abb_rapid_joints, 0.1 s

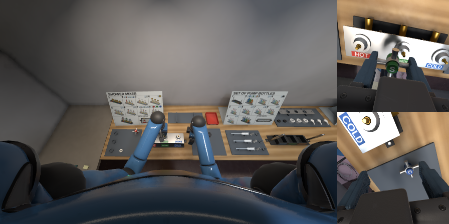R joints -9 -6 114 0 -108 -66, 389 -166 117, 0 0 -100, 97 -26 0, 94. L joints -27 2 113 0 -114 27, 395 51 156, 1 -1 -100, 0 -100 1, 55. Torso joints 828. Base. Head 0 57. Camera 100 -1 890, 54 0 -84, 0 -100 0
T_ROB_R: MoveAbsJ [-9.4,-5.9,114.0,-0.2,-108.2,-65.6], vmax, fine, tool0;
T_ROB_R: g_MoveTo 93.9;
T_ROB_L: MoveAbsJ [-27.3,1.6,113.2,0.4,-113.7,27.3], vmax, fine, tool0;
T_ROB_L: g_MoveTo 54.9;
Set_torso [827.6];
Set_base [0.0,0.0,0.0];
Set_head [0.0,57.2];

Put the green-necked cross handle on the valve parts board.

T_ROB_R: MoveAbsJ [-10.8,-5.6,113.8,-0.2,-108.3,-65.2], vmax, fine, tool0;
T_ROB_L: MoveAbsJ [-20.0,-1.6,116.8,0.1,-114.0,19.9], vmax, fine, tool0;
T_ROB_L: g_MoveTo 39.9;
Set_base [-0.1,0.1,0.0];
